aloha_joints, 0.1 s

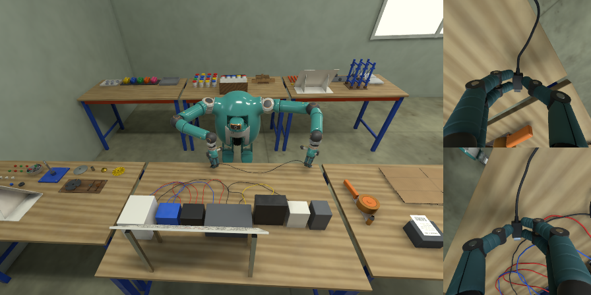R joints 90 59 -74 105 91 -85 26, 462 -168 941, 2 -1 -100, 78 62 1, 11, tips 0 -15 143, 12 14 146, -12 13 146. L joints 58 91 -52 91 94 -82 -25, 442 498 939, 3 2 -100, -76 65 -1, 12, tips 0 16 145, 12 -14 146, -12 -13 146. Torso joints 474. Base. Camera 1531 0 1966, -78 -8 -63, -6 100 -4
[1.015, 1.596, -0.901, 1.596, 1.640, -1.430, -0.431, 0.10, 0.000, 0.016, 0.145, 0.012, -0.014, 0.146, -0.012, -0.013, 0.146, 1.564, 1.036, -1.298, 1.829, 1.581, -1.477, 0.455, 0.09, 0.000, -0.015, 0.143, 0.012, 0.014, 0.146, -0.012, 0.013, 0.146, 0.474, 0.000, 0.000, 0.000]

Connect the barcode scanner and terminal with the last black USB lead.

[1.016, 1.591, -0.889, 1.652, 1.638, -1.427, -0.528, 0.00, 0.000, -0.005, 0.135, 0.012, 0.001, 0.140, -0.012, 0.003, 0.139, 1.558, 1.040, -1.291, 1.848, 1.579, -1.477, 0.312, 0.00, 0.000, 0.018, 0.122, 0.012, -0.015, 0.131, -0.012, -0.016, 0.130, 0.474, 0.000, 0.000, 0.000]
